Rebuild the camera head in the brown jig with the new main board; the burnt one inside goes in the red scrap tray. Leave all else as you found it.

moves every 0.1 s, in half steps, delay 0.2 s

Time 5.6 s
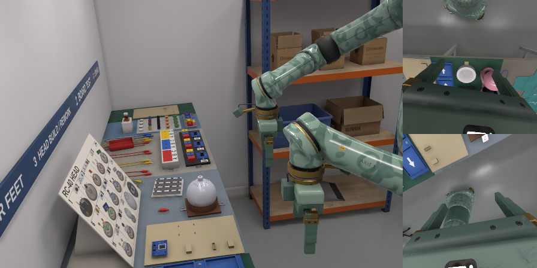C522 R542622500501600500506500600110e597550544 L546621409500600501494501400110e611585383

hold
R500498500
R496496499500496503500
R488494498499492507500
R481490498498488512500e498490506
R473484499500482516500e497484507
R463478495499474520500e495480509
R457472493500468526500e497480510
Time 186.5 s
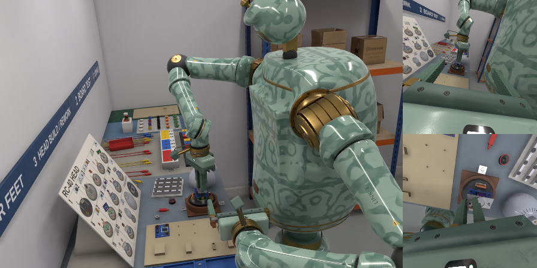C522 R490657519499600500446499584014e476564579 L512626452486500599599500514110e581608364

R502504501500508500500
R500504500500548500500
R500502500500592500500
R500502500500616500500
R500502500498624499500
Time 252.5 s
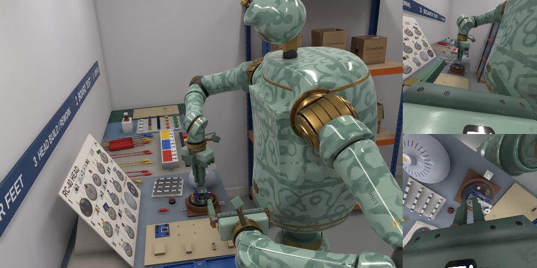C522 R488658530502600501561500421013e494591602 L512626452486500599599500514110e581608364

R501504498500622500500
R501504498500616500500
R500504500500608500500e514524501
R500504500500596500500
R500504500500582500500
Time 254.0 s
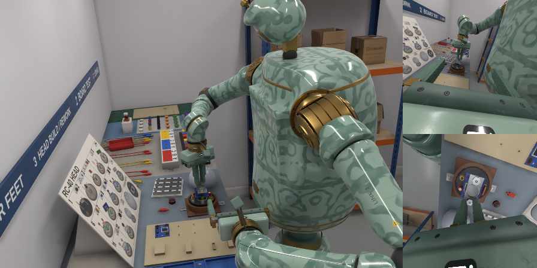C522 R488658530501600499419501442013e501602602 L512626452486500599599500514110e581608364

R500500500500500500510
R500500500500500500509
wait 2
R502496501
R502488501
R492480501500504500513
R468476502500516500500
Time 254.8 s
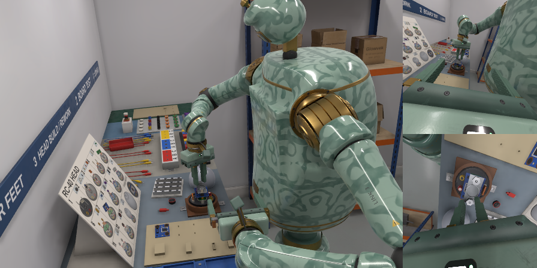C522 R488657530501600499419501442022e501602603 L512626452486500599599500514110e581608364

R441486503500532500500
R415514506500544500500
R407544507500548500500
R413568506500546500500e490522477
R429576505499538502500e492524475
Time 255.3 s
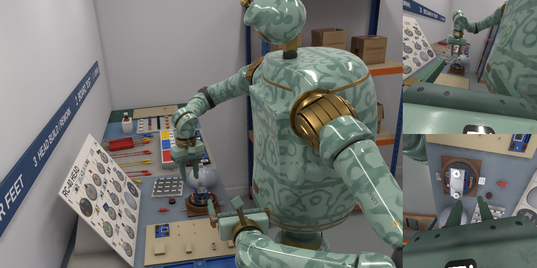C522 R475657531502600499407501463035e498603600 L512626452486500599599500514110e581608364

R455572502499524502500
R479556501499512502500
R494532501
R500512500
hold
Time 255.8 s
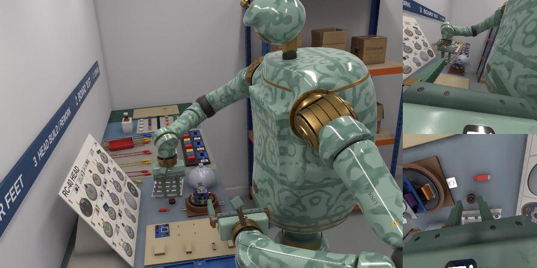C522 R462674532502600498401501487035e498609595 L512626452486500599599500514110e581608364

hold
R500504503
R499508504502500501500
R499510502
R500508500
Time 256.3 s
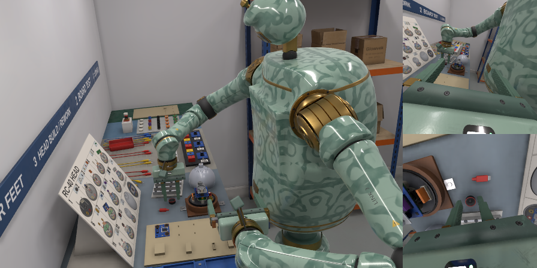C522 R462675532501600498401501487035e498609595 L512626452486500599599500514110e581608364

R500506500
R500506500e497494500
Re494490501
R500502500
hold
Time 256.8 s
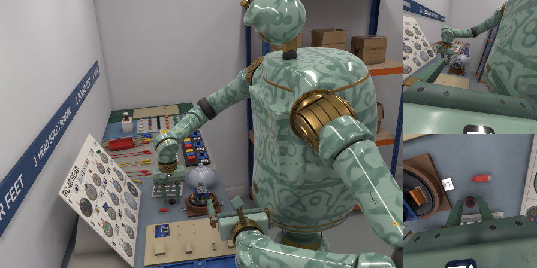C522 R462677532501600499401501487035e498609595 L512626452486500599599500514110e581608364

hold
R502498501500500500486
hold
hold
R500500500
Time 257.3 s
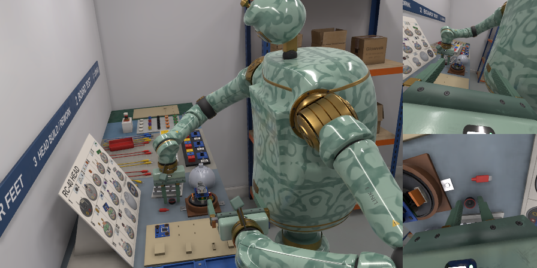C522 R462677532501600499401501487024e498609595 L512626452486500599599500514110e581608364

R500498500
R500486500
R500470500
R507448498
R517432495
R534418489
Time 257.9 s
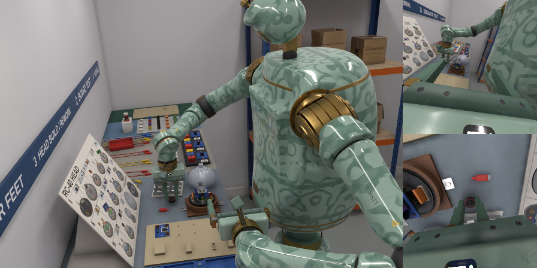C522 R462671532501600499401500487024e497606596 L512626452486500599599500514110e581608364

R554416484
R573424480
R585440474
R592470472
R588500471e493506489
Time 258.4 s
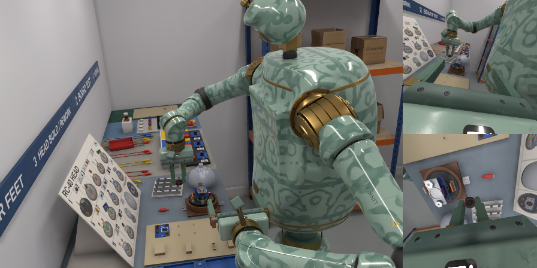C522 R474653529500600499401500487024e495600599 L512626452486500599599500514110e581608364

R559526481e495504491
R528536491e501508496
R507528498
hold
hold
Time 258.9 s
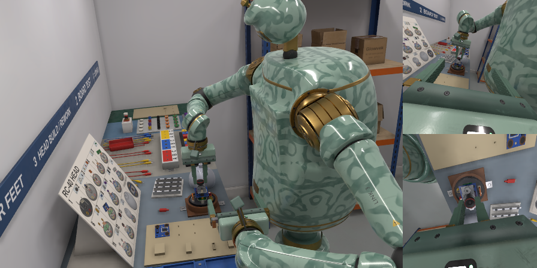C522 R489656524500600499401500487024e495602597 L512626452486500599599500514110e581608365

hold
hold
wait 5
R502502501499500502500
R502504501
R500506500
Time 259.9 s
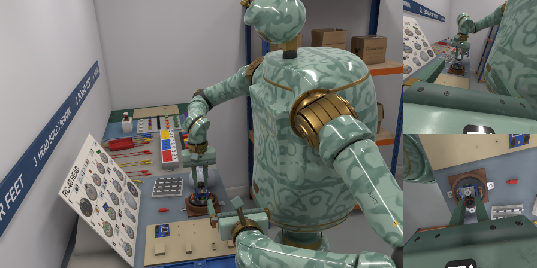C522 R489657524500600499401500487024e495602597 L512626452486500599599500514110e581608365

hold
R501504498
hold
hold
hold
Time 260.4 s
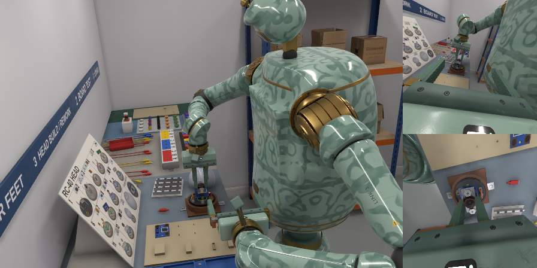C522 R489658524500600498401500487024e496603597 L512626452486500599599500514110e581608365

R500498500500500500511
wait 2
R500500500
R500496500
R500488500
R501470508500500500497
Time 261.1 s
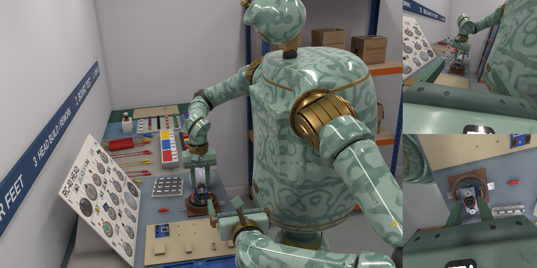C522 R489658524500600498401500487035e496602597 L512626452486500599599500514110e581608365

R501448521
R501438547
R498442578
R499456602
R501476614
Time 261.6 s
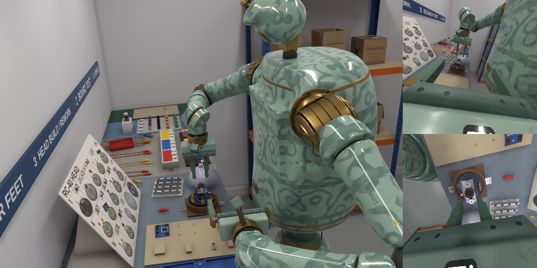C522 R489647531500600498401500487032e500594606 L512626452486500599599500514110e581608365

R501502614
R500526608501498498500
R499544587
R498554553
R500546523
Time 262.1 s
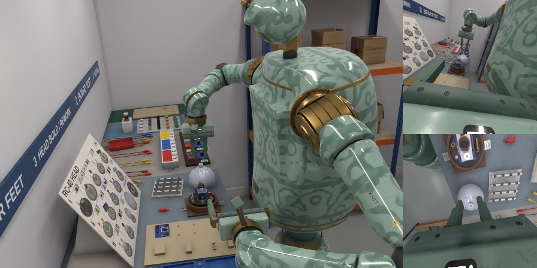C522 R489646559501600498401500486032e524579623 L512626452486500599599500514110e581608365

R499526507
hold
hold
hold
R503512500
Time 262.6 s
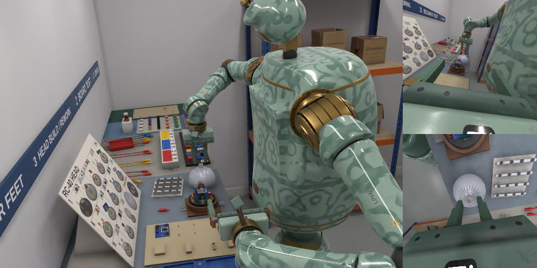C522 R489654563501600498401501486032e525580624 L512626452486500599599500514110e581608364

R503524500
R503524500
R500514500
hold
R500502500500502500468
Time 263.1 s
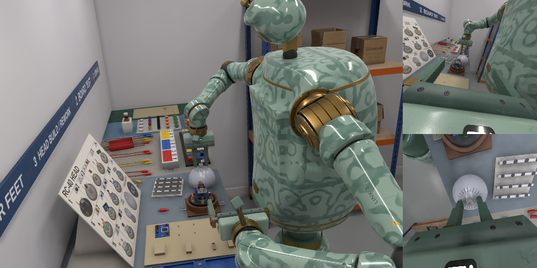C522 R489658563501600498401501486032e525581623 L512626452486500599599500514110e581608365

hold
hold
hold
R500496500
R500486500
R500470500
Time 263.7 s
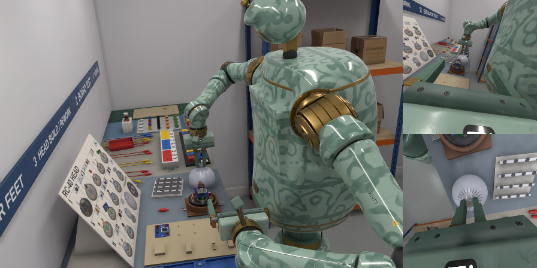C522 R489659563501600498401501487016e525582623 L512626452486500599599500514110e581608365

R499448494
R496426486
R491408467
R489400447
R491408426e420512466
